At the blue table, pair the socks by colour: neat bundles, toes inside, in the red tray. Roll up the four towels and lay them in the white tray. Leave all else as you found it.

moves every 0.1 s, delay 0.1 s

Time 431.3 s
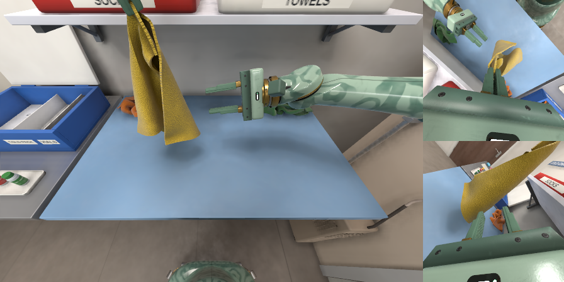C550 R501556328402517507489415552041e615536286 L474515322525596516416529454004e407489272 E500550

R518477517436518525500
R521483517435516525500
R522489515435514525500
R522496513436512526500
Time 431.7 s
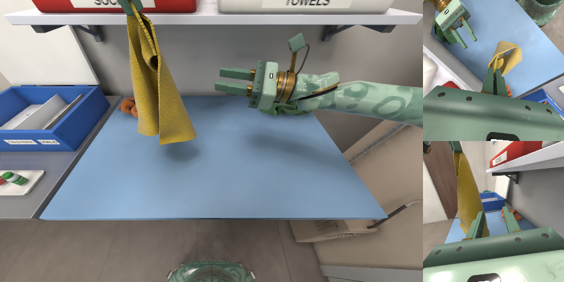C550 R508546336404499529529496596041e621541281 L474515322525596516416529454004e407489272 E500550

R521502510438510526500
R520506505439509525500
R519509500441508524500
R516512496443507523500
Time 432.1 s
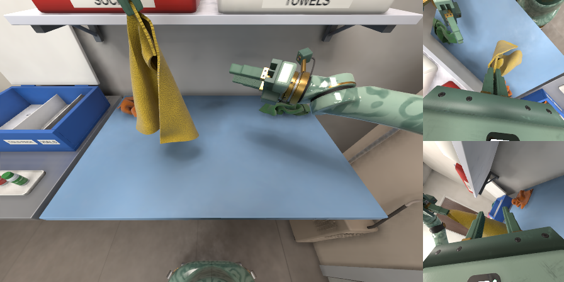C550 R517546340411500546526582551041e625544275 L474515322525596516416529454004e407489272 E500550

R513513492445505522500
R511512489449505521500e508500488
R509511486453504519500e509503487
R507510484456503517500e506504489
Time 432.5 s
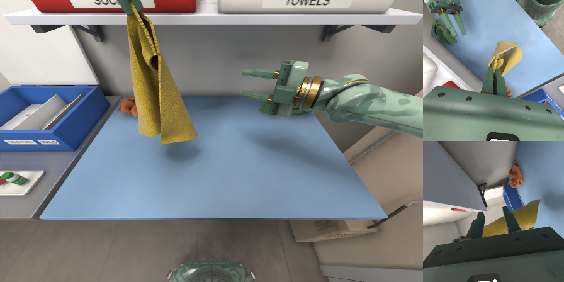C550 R523552337414511549497596473041e629546269 L474515322525596516416529454004e407489272 E500550

R505508482459503515500e506502489
R503507482464502513500
R502505483469501511500
R501504485473501510500
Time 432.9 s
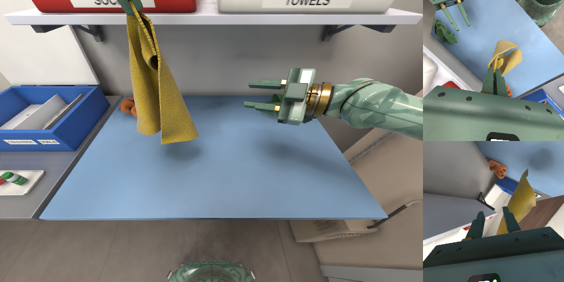C550 R525556330412520544476560424041e632547264 L474515322525596516416529454004e407489272 E500550

R501502486477501508500
R500501488482500506500
R500500492488500504500
R500501495493500502500e501503498
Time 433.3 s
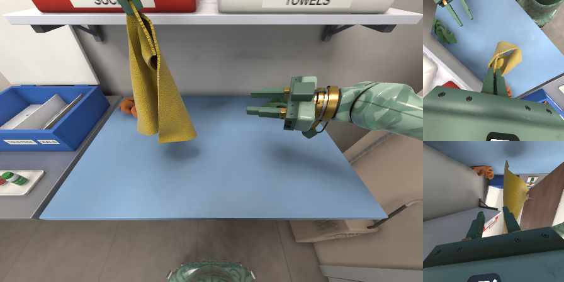C550 R526557324410524537469527409041e633547262 L474515322525596516416529454004e407489272 E500550

R500500497497500501500e500503499
Re500502500
R500499500500500500500
hold
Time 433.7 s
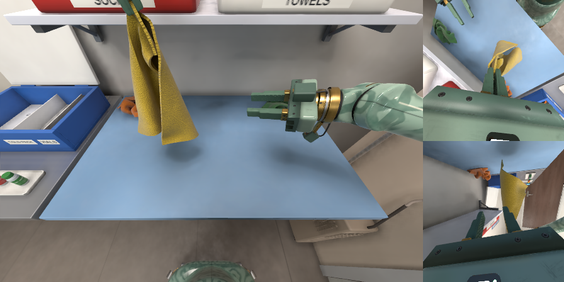C550 R526557323410524536469520407041e634547261 L474515322525596516416529454004e407489272 E500550

hold
hold
hold
hold
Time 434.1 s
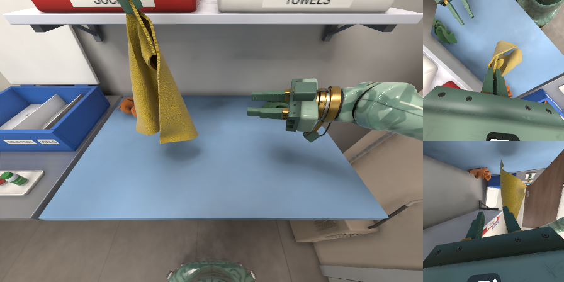C550 R526557323410524536469520407041e634547261 L474514322525596516416529454004e407488272 E500550

hold
hold
hold
hold
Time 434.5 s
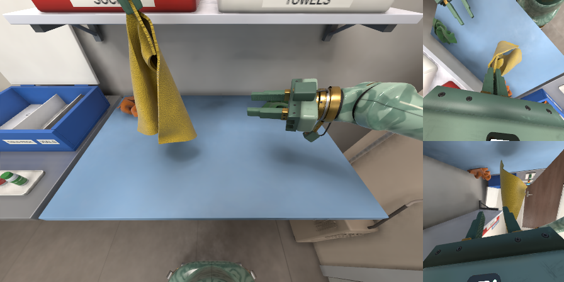C550 R526557323410524536469520407041e634547261 L474514322525596516416529454004e407488272 E500550

hold
hold
hold
hold
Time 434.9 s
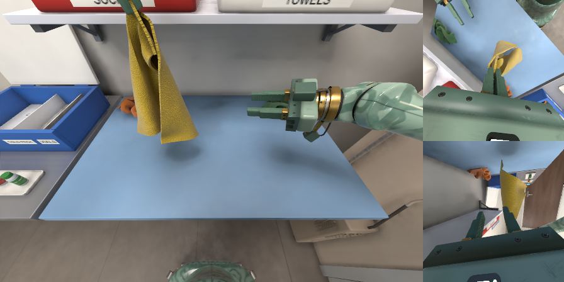C550 R526557323410524536469520407041e634547261 L474514322525596516416529454004e407488272 E500550

hold
hold
hold
hold
hold
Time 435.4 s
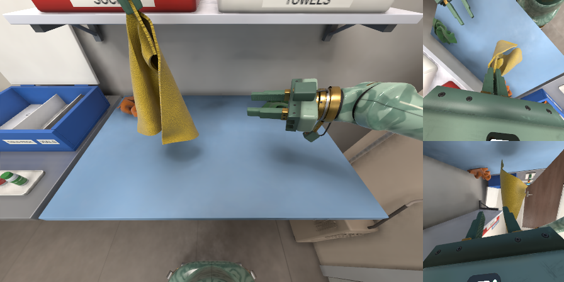C550 R526557323410524536469520407041e634547261 L474514322525596516416529454004e407488272 E500550

hold
hold
hold
hold
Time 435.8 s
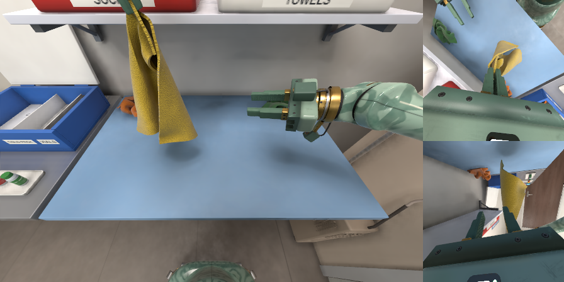C550 R526557323410524536469520407041e634547261 L474514322525596516416529454004e407488272 E500550

hold
hold
L500499499500498500500
L501499499498492498500
L502499498496485497500
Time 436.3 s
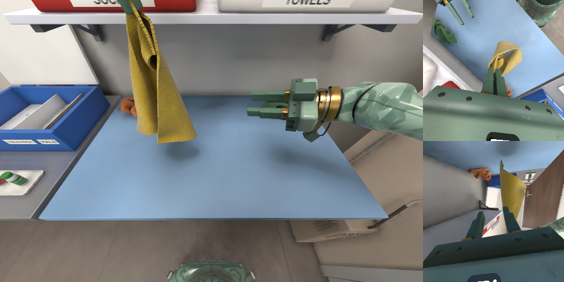C550 R526557323410524536469520407041e634547261 L474514322525596516416529454004e407488272 E500550

L503498498494479497500e501502503
L504497497493475496500
L504498497493471495500
L505498497492469495500
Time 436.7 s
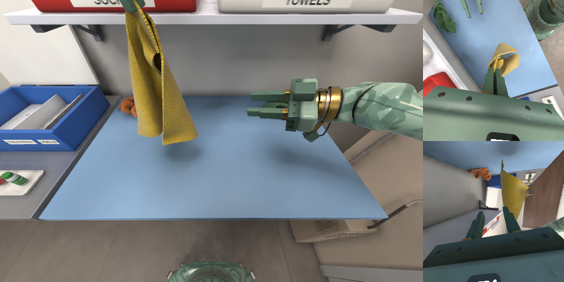C550 R526557323410524536469520407041e634547261 L475514321525596515435528429004e408489273 E500550

L505497497491467495500
L505497497491466495500
L505497496491465494500
L505497496491464494500
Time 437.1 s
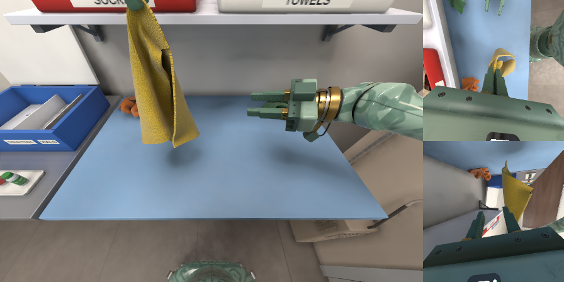C550 R526557323410524536469520407041e634547261 L477513320525596515471522407004e409488273 E500550

L505497496491464494500
L505497496491465494500
L505497496491467494500
L504497497491468495500
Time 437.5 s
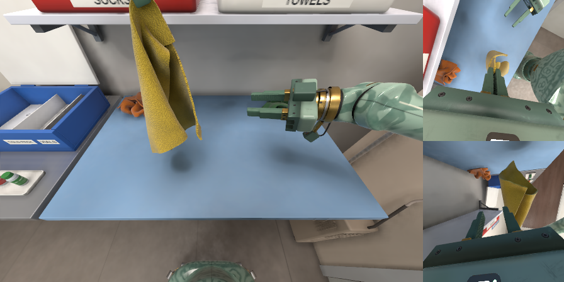C550 R526557323410524536469520407041e634547261 L479512319525595516530508405004e410487272 E500550

L504497497492470495500
L504497497493473496500
L503498497494476496500
L502498498494480497500
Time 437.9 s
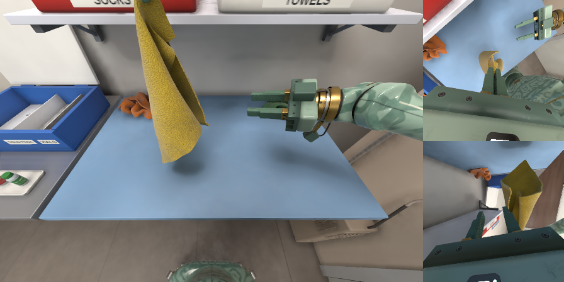C550 R526557323410524536469520407041e634547261 L481511318525596516567495426004e412486272 E500550

L501498499497489498500
L501499499499496499500
hold
hold
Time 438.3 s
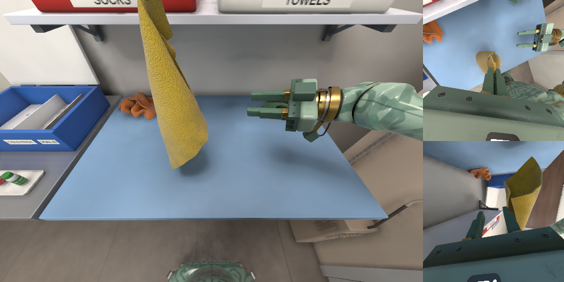C550 R526557323410524536469520407041e634547261 L482511317525596516580489441004e412485272 E500550

hold
hold
hold
hold
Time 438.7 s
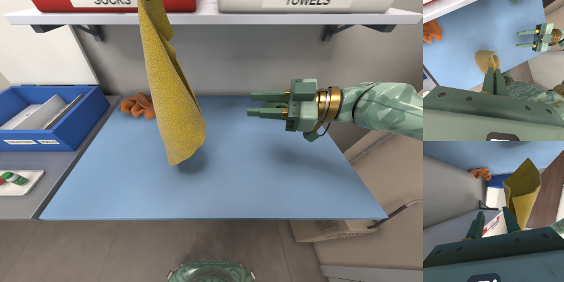C550 R526557323410524536469520407041e634547261 L482511317525596515580489441004e412485272 E500550

hold
hold
hold
hold
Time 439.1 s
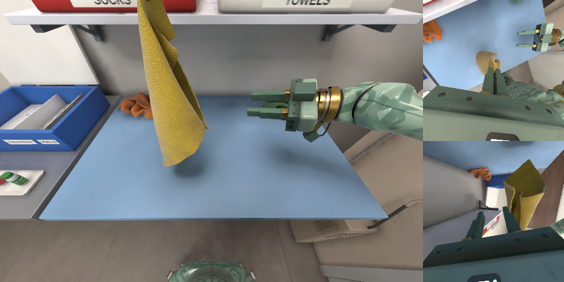C550 R526557323410524536469520407041e634547261 L482511317525596515580489441004e412485272 E500550

hold
hold
hold
hold
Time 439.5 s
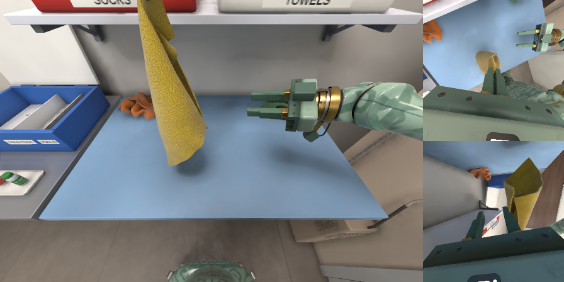C550 R526557323410524536469520407041e634547261 L482511317525596515580489441004e412485272 E500550

hold
hold
hold
hold
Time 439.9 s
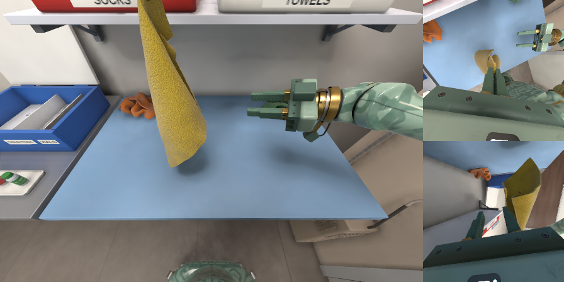C550 R526557323410524536469520407041e634547261 L482511317525596515580489441004e412485272 E500550

hold
hold
hold
hold
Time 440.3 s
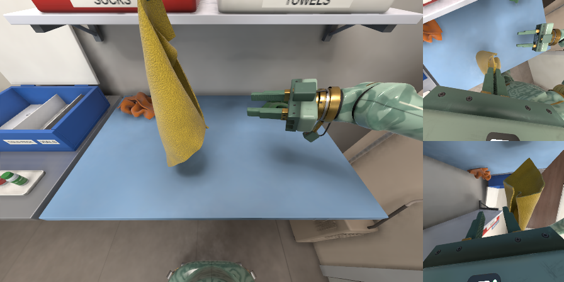C550 R526557323410524536469520407041e634547261 L482511317525596515580489441004e412485272 E500550

hold
hold
hold
hold
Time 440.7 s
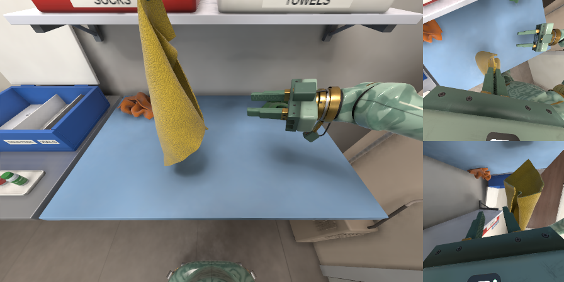C550 R526557323410524536469520407041e634547261 L482511317525596515580489441004e412485272 E500550

hold
hold
hold
hold
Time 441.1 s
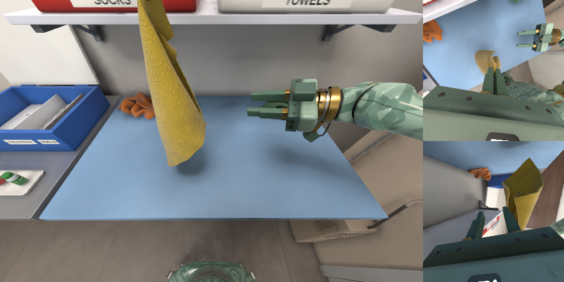C550 R526557323410524536469520407041e634547261 L482511317525596515580489441004e412485272 E500550

hold
hold
hold
hold
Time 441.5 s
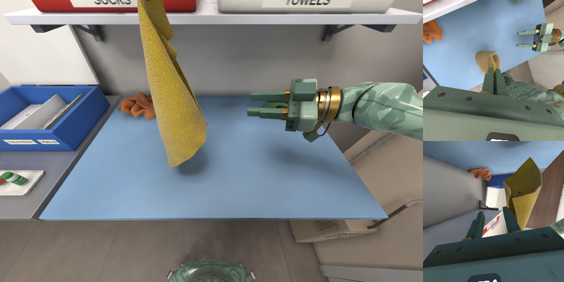C550 R526557323410524536469520407041e634547261 L482511317525596515580489441004e412485272 E500550

hold
hold
hold
hold
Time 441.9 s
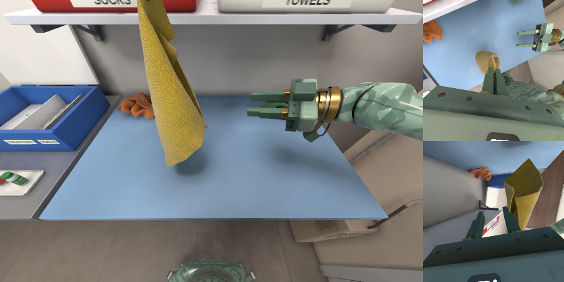C550 R526557323410524536469520407041e634547261 L482511317525596515580489441004e412485272 E500550

hold
hold
hold
hold
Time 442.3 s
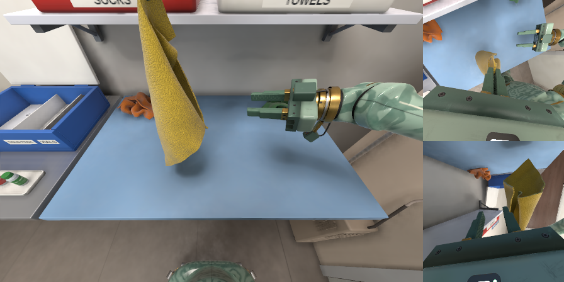C550 R526557323410524536469520407041e634547261 L482511317525596515580489441004e412485272 E500550

hold
hold
hold
hold
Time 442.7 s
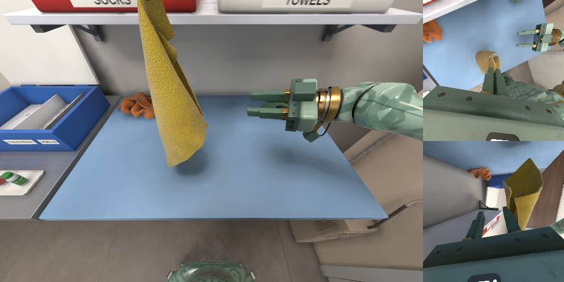C550 R526557323410524536469520407041e634547261 L482511317525596515580489441004e412485272 E500550

hold
hold
hold
R486506496496499500497
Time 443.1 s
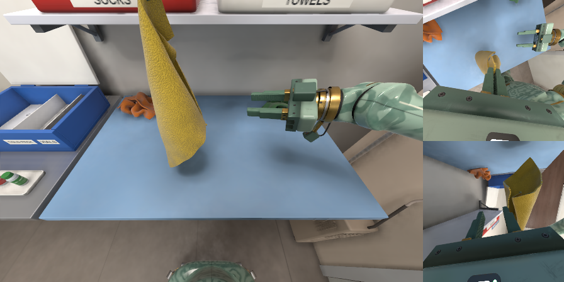C550 R526557323410524536469520407041e634547261 L482511317525596515580489441004e412485272 E500550

R472512493493498501500
R465515493491497501500
R466514493491497501493
R470513493492497501500
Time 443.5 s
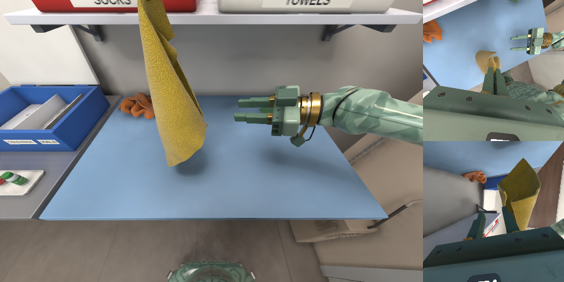C550 R516561321409526531471512405038e630547269 L482511317525596515580489441004e413485272 E500550

R473511493493497502500e483484523
R474509494494498501500e480457525
R479507499e474438524
R483506504e471446519
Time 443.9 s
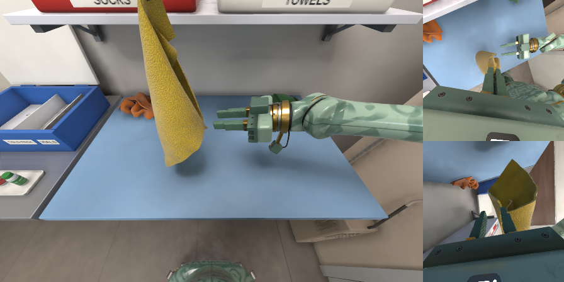C550 R504566319407527524475500403031e621539280 L482511317525596515580489441004e412485272 E500550

R485506507e474468516
R484505506500501499497e476485515
R483505506
R484504504
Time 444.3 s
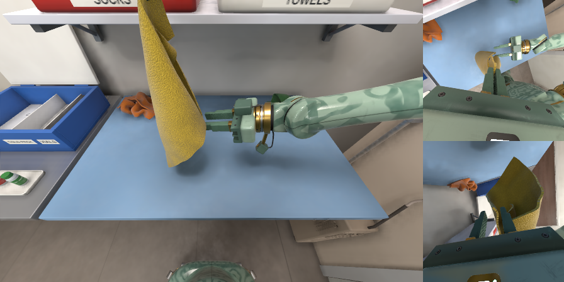C550 R498568321407527524475500403031e610523287 L482511317525596515580489441004e413485272 E500550

hold
R498500500
hold
hold
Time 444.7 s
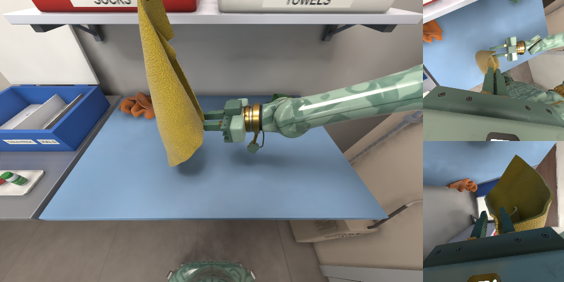C550 R493570322407528525474500403028e605521290 L482511317525596515580489441004e413485272 E500550

hold
hold
hold
hold
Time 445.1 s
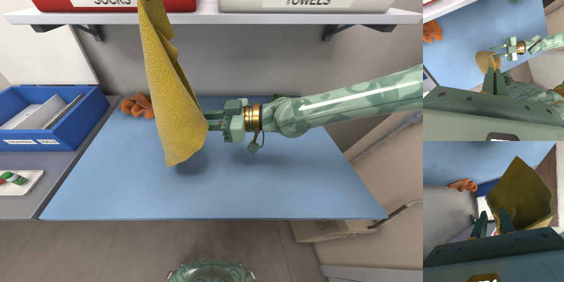C550 R493570322407528525474500403028e605521290 L482511317525596515580489441004e413485272 E500550

hold
hold
hold
hold
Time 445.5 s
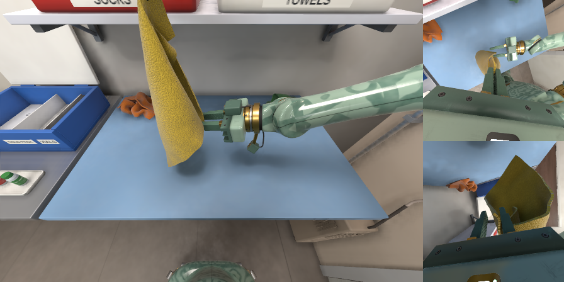C550 R493570322407528525474500403028e605521290 L482511317525596515580489441004e413485272 E500550

hold
hold
hold
hold
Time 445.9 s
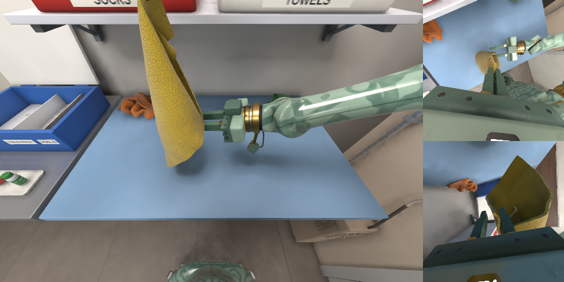C550 R493570322407528525474500403028e605521290 L482511317525596515580489441004e413485272 E500550

hold
hold
hold
hold
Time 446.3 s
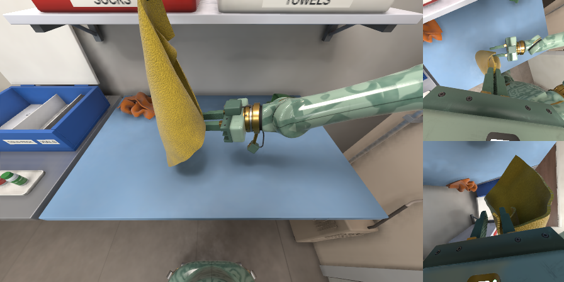C550 R493570322407528525474500403028e605521290 L482511317525596515580489441004e413485272 E500550

hold
hold
hold
hold
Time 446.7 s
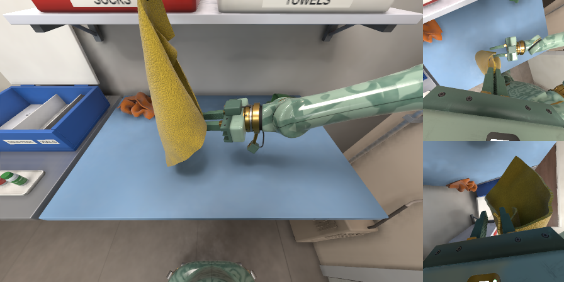C550 R493570322407528525474500403028e605521290 L482511317525596515580489441004e413485272 E500550

hold
hold
hold
hold
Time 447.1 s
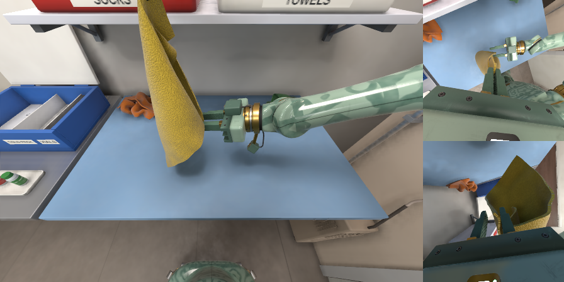C550 R493570322407528525474500403028e605521290 L482511317525596515580489441004e413485272 E500550

hold
hold
hold
hold
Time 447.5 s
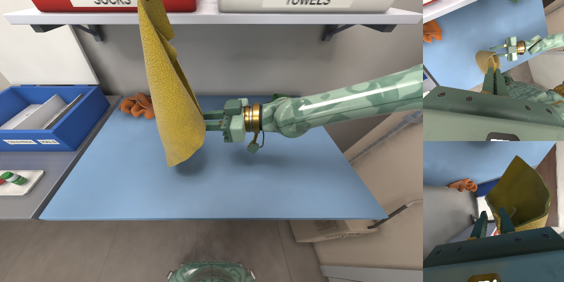C550 R493570322407528525474500403028e605521290 L482511317525596515580489441004e413485272 E500550

hold
hold
R500500500500499500473
hold
hold
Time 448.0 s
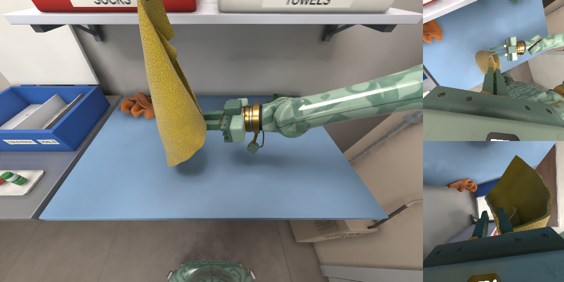C550 R493570322407528524475500403008e606522290 L482511317525596515580489441004e413485272 E500550

hold
hold
R500499499
hold
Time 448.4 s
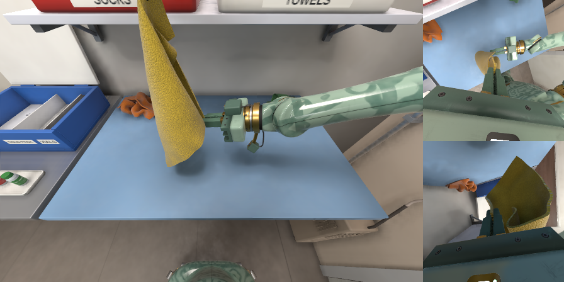C550 R493570322407528524475500403003e606523290 L482511317525596515580489441004e413485272 E500550

hold
hold
R504491499503500498500e505495495 L498502499501504500500
R509483499506499495500e508489490 L496504500502508501500
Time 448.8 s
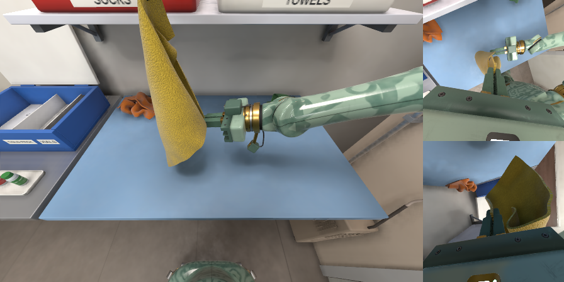C550 R493570322407528524475500403003e606523290 L482511317525596515579489440004e413485272 E500550

R513476499508497492500e513486486 L494506500503511501500
R514473499509496490500e514487483 L493507500504513501500
R516470499510495489500e515489482 L493509500504515501500
R517468498510494488500e516491482 L492509500504516501500
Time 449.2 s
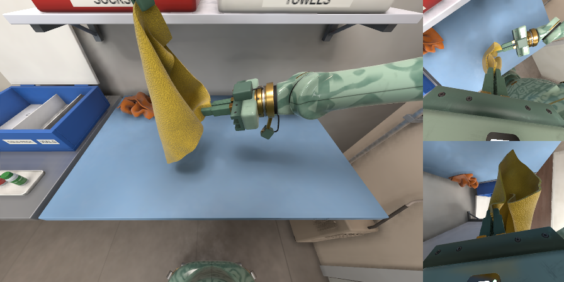C550 R498561322409535524479513403003e611518284 L480513317526595516570492429004e409487272 E500550

R518465497511494488500e515494483 L492509499505518501500
R519465498511493488500e511493485 L491511500506519501500
R520463499511492487500e507491487 L491511501506519501500
R519462498511492487500e505493490 L491510501506518501500
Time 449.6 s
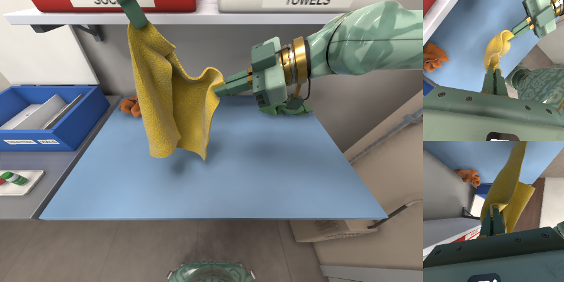C550 R505547322414546523491530405003e617514277 L476518318529594515549499413004e404491272 E500550

R519462498511492487500 L491510500506518501500
R520463498510491487500 L491510500506518501500
R519464498509490488500 L491510500506518501500
R517466498509490488500 L492510500506517501500
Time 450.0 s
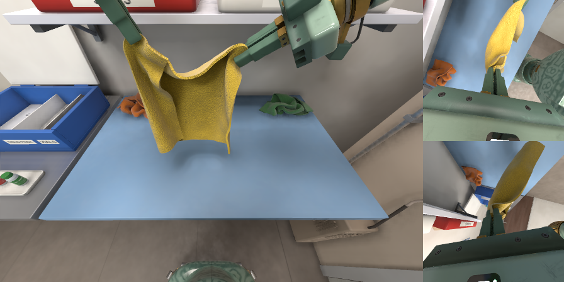C550 R515530321423560520513546412003e618510273 L472523318532593516521509403004e399496272 E500550

R515469498508491489500 L493509500505515501500
R514472498507492490500 L493508500505513501500
R512476499506493492500e493493503 L494506500504512501500
R511480499506493493500e494496504 L495505500504510501521
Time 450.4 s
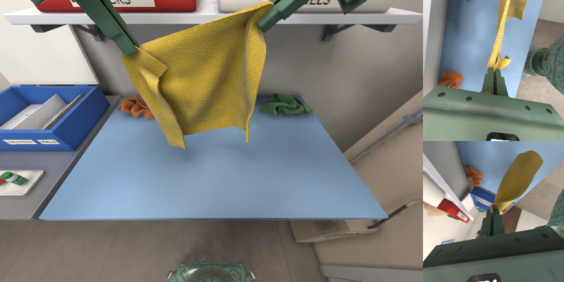C550 R522517320430569518531553421003e616505272 L469527318534593515500517401004e394500272 E500550

R507488500509490494500 L497504500
R503494499513486495500 L498501500501502501515
R500498499517482495500 L498497499
R501499500520479494500 L498494499500500500500
